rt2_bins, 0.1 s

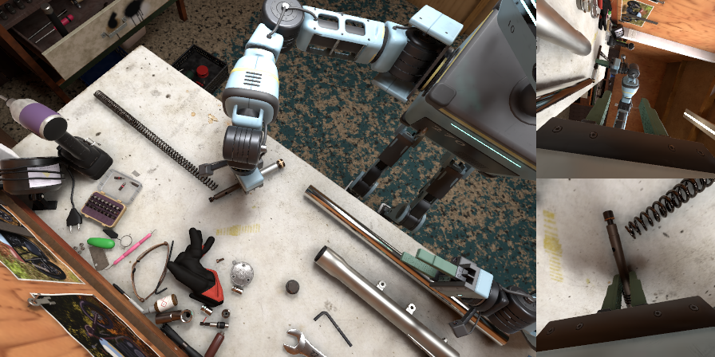R 541 -404 17, 2 -1 -100, -38 -92 0, 14. L 484 0 151, 17 -98 5, -1 5 100, 50. Camera 742 -214 779, -31 -18 -94, -61 79 5

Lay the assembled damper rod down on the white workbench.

0 128 128 128 128 128 128 254 128 128 128 128 128 128 140
